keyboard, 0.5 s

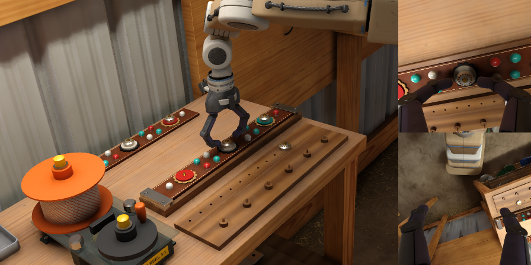R 466 414 1165, 0 100 0, -93 0 -38, 126, tips 0 -74 146, 0 74 147. L -9 672 1127, 0 100 0, 80 0 60, 39, tips 0 28 130, 0 -27 131. Base. Camera 717, -6 49 87, 99 11 0

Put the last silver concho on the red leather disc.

L> d32 r5 q43 x1
